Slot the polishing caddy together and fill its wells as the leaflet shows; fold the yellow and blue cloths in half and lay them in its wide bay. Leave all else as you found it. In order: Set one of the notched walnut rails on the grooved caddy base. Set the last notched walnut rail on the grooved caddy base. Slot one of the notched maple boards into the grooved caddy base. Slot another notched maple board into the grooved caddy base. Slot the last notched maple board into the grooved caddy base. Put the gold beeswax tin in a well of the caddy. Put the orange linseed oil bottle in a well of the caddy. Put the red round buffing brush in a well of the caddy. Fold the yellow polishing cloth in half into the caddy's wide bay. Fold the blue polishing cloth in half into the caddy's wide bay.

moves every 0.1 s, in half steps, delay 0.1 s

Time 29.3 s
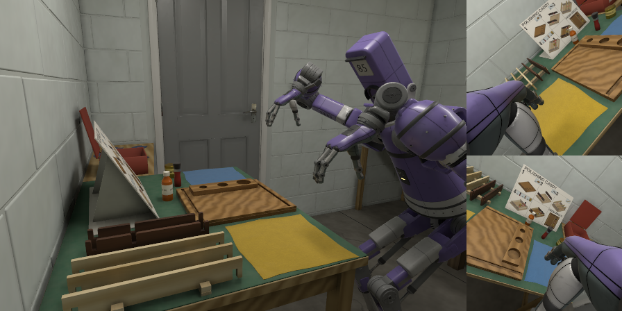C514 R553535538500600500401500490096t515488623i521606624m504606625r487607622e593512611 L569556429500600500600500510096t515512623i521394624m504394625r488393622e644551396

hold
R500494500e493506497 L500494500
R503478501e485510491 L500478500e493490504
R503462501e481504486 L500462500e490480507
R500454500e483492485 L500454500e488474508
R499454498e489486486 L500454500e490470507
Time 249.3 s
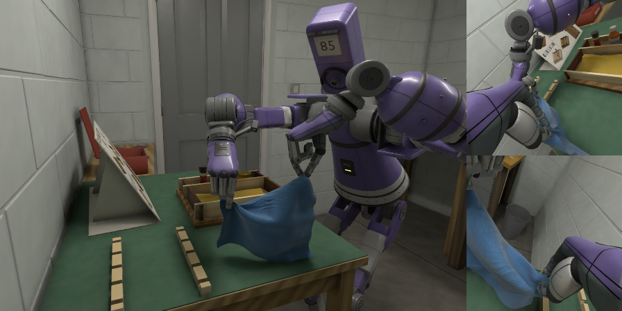C514 R498564402500600500501500400000t515541623i517554624m507545563r490543556e507528498 L539547405500600500598500482000t514460623i516446624m507455563r490457556e628530387

R493530519 L491548544
R493530519 L491548544500502500500
R490528518 L491548541
R490528518 L491548541501502502500
R490528518 L489546543
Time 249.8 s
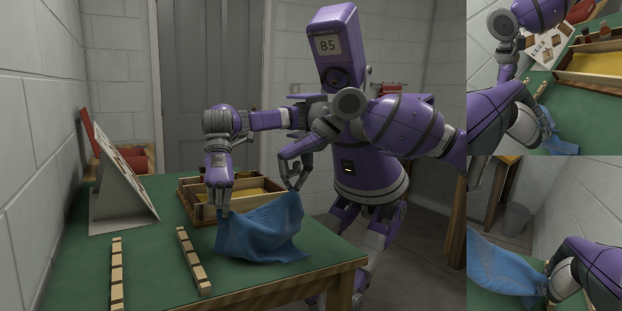C514 R495572407501600500500500400000t515541623i517554624m507545563r490543556e504533503 L536560416500600500598500480000t514460623i516446624m507455563r490457556e626536387

R492528517498502501500 L491548544500502500500
R492528517 L491546544
R493528519 L491548544500502500500
R493528519 L491548541500504500500
R493530519 L492548543
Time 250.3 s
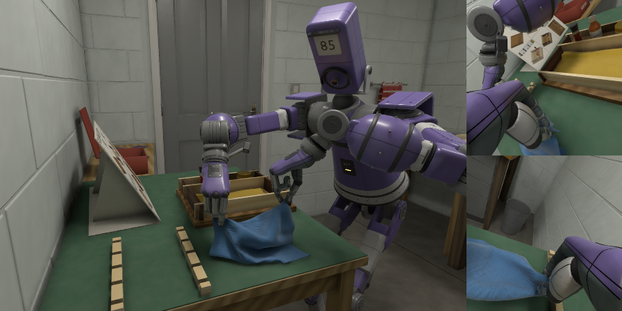C514 R493579411500600499499499400000t515541623i517554624m507545563r490543556e501538509 L534573428500600500598500478000t514460623i516446624m507455563r490457556e621542388

R490528518 L491548544e478520507
R492530517 L489548545500502500500
R492528517500502500500 L489546543
R492528517e495510518 L492548543
R493528519e494506516 L491546541500502500500
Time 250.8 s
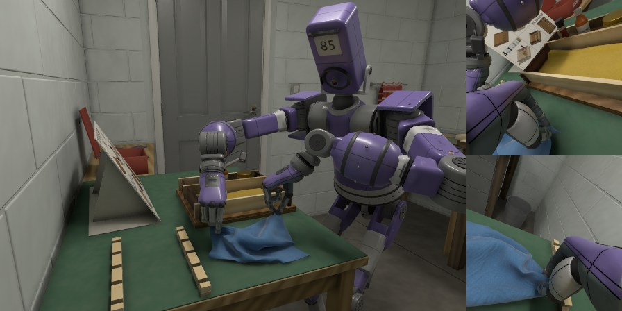C514 R491587416500600499499499400000t515541623i517554624m507545563r490543556e500542514 L531585440500600500597500477000t514460623i516446624m507455563r490457556e615549391

R492526517 L492538536
R493524514 L494530528
R497514509 L498516516
hold
hold
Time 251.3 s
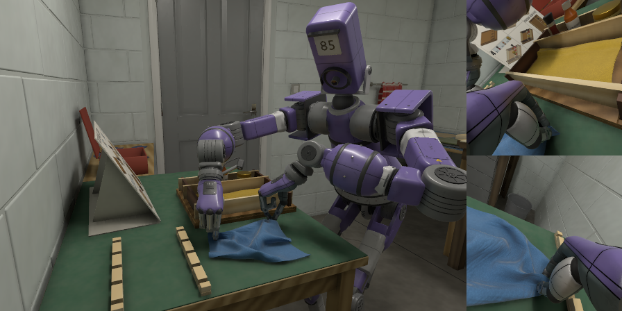C514 R490592419500600499499499400000t515541623i517554624m507545563r490543556e499544517 L530592446500600500597500476000t514460623i516446624m507455563r490457556e612553393

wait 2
L500502500t503480492i504521491m500500501r500500501
Lt502493497i501508496m500502504r500502504
Lt501507501i499493500m500503507r500502508
L499496498500502500500t501511502i499489501m500501510r500500507
L500484496500508500500t501513502i498488502r500501506
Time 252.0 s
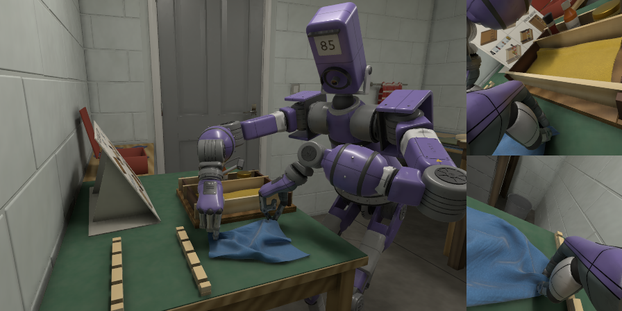C514 R490592419500600499499499400000t515541623i517554624m507545563r490543556e499544517 L530592446500600500597500476000t515463623i516443624m507458568r490459562e612553393

L501472490500514500500t500507501i499493501
L503462479500522500500t500502500i500498500
L506458465500528500500
L511470447500534500500
L514482434500536500500
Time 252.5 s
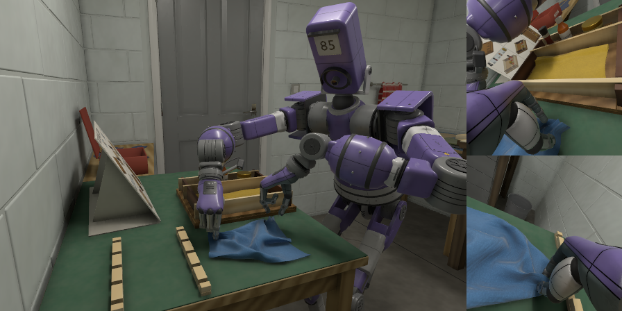C514 R490592419500600499499499400000t515541623i517554624m507545563r490543556e499544517 L531584440500600499591500458012t515472624i515434625m507457574r490460566e614548391

L514494426500536500500
L515498424500536500500
L517502423500538500500
L515506428500536500500
L514520436500536500500
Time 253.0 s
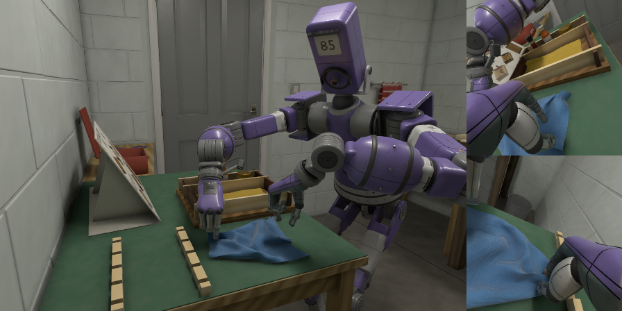C514 R490592419500600499499499400000t515541623i517554624m507545563r490543556e499544517 L535583418500600500570500428011t515472624i515434625m507457574r490460566e622545389

L510532453500532500500e494504502
L507534470500526500500
L502526484500516500500
L501516494499508498500
L501506497
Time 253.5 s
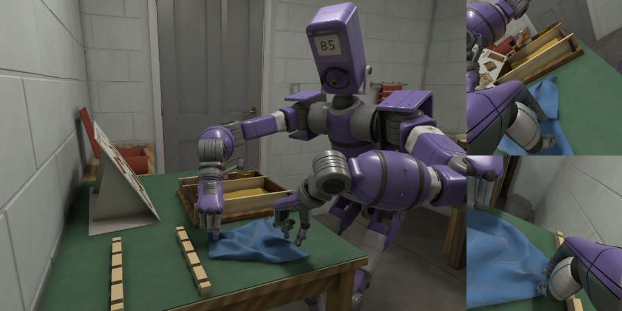C514 R490592419500600499499499400000t515541623i517554624m507545563r490543556e499544517 L537590411500600501554501416011t515472624i515434625m507457574r490460566e620547390

hold
hold
L500502500
L500512500
L501522497
L502526496
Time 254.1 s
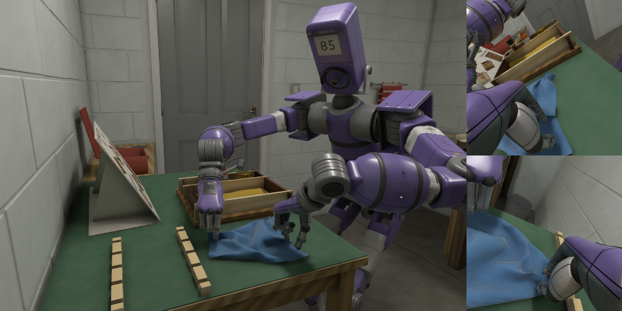C514 R490592419500600499499499400000t515541623i517554624m507545563r490543556e499544517 L537592410500600500554500416011t515472624i515434625m507457574r490460566e620548390

L502524496498500501500
L501516497
L502512499i499500500
L501510497
L501508497
L501506490499506498500t500499500
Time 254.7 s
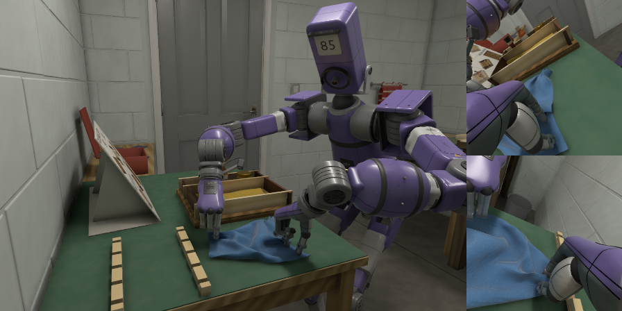C514 R490592419500600499499499400000t515541623i517554624m507545563r490543556e499544517 L537595410499600500554500416012t515472624i515434625m507457574r490460566e621549390

L501504483499512498500
L500504474499516498500i500502500
L501504468500520500500
L499504465500524500500t500501500i500505500
L499504465499526498500i500506499
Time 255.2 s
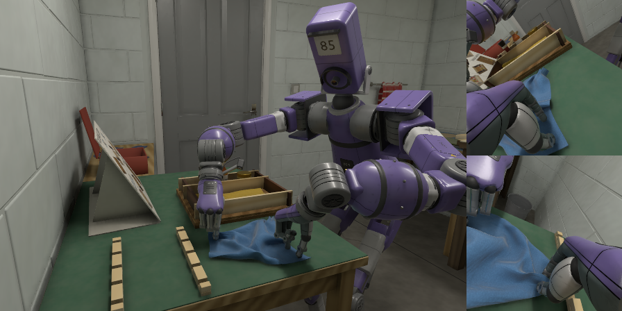C514 R490592419500600499499499400000t515541623i517554624m507545563r490543556e499544517 L537594405499600500542501409012t515471624i515431626m507457574r490460566e616549391

L497504466497526499500i500507499
L498504468497524499500i501507498
L497504473499518498500i501507498
L498504482499514498500
hold
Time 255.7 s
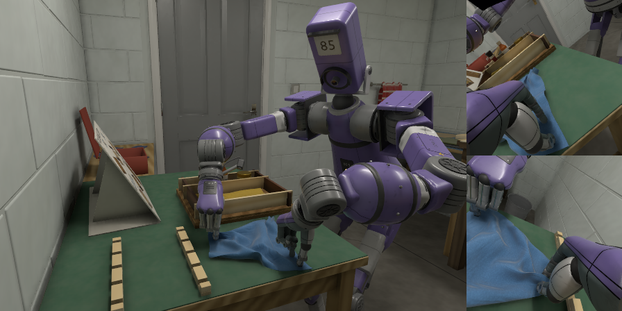C514 R490592419500600499499499400000t515541623i517554624m507545563r490543556e499544517 L537595398500600501523501403008t516470624i515437625m507457574r490460566e608548392

L500502496i500500501
Lt498504501i500499501
Li500498501
Lt498503501i499498500
Lt498503501i499498500
L500492500t498507500i499493500
L499476503500502500500t498515500i499486500
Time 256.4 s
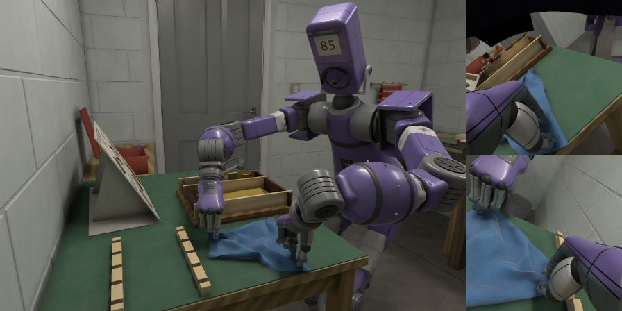C514 R490592419500600499499499400000t515541623i517554624m507545563r490543556e499544517 L537595397500600500521500402009t515471624i515437625m507457574r490460566e607548393

L497466514t500517499i500483500
L492468536500504500500t501512500i500487500
L489478553
L487488561500504500500t501501500
L486498564500504500500
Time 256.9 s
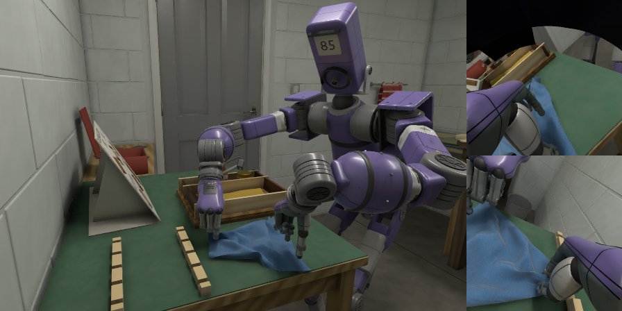C514 R490592419500600499499499400000t515541623i517554624m507545563r490543556e499544517 L535588405500600499518499402037t514489624i515418625m507457574r490460566e607547393

L488504563500504500500
L490510554e491506504
L493518540502502499500
L496518524
hold
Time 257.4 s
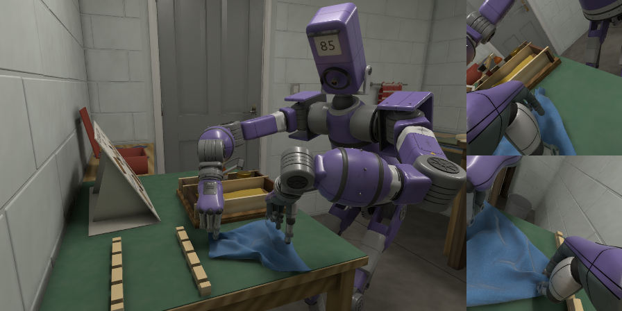C514 R490592419500600499499499400000t515541623i517554624m507545563r490543556e499544517 L532589418500600499516499401036t515489624i515418625m507457574r490460566e605548394

hold
hold
L500504500
L499514503
L499522503
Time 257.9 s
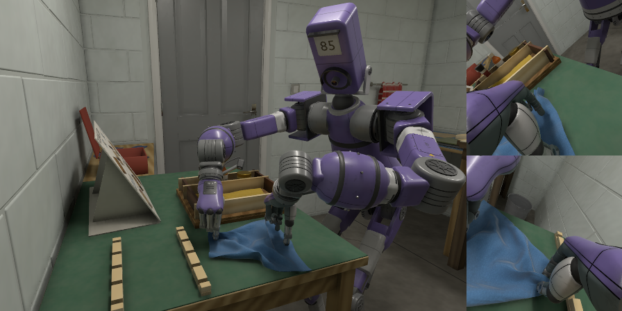C514 R490592419500600499499499400000t515541623i517554624m507545563r490543556e499544517 L532592420500600500516500401036t515489624i515418625m507457574r490460566e604550394

L499524503
L499522503501502502500
L499516503
L500516500
L500512500499500498500
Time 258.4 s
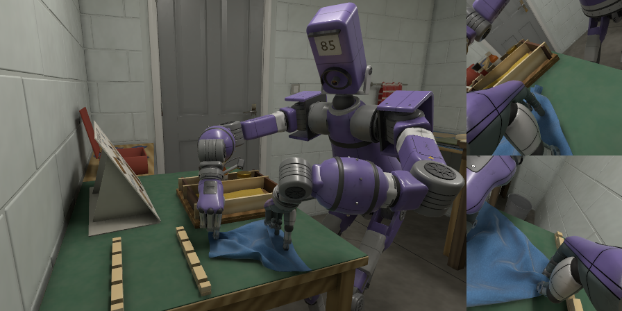C514 R490592419500600499499499400000t515541623i517554624m507545563r490543556e499544517 L532595421499600500515500401037t515490624i515419625m507457574r490460566e605551394

L500510500
Lt499498501
L500508500
Li501498501
Lt499498500
Lt499498500
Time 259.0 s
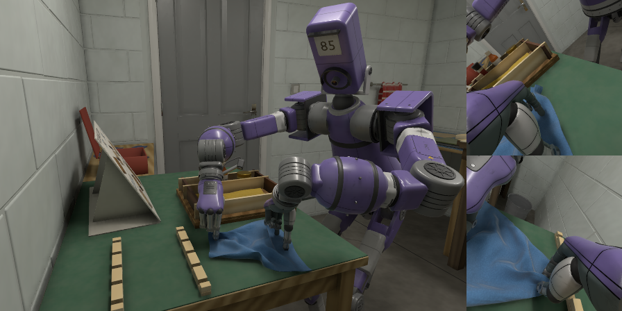C514 R490592419500600499499499400000t515541623i517554624m507545563r490543556e499544517 L532595421500600500515500401037t515489625i515419626m507457574r490460566e605551394

L500510500
L500510500500500500500t499498499i501497500
Li500497500
L500508500
Lt499498500
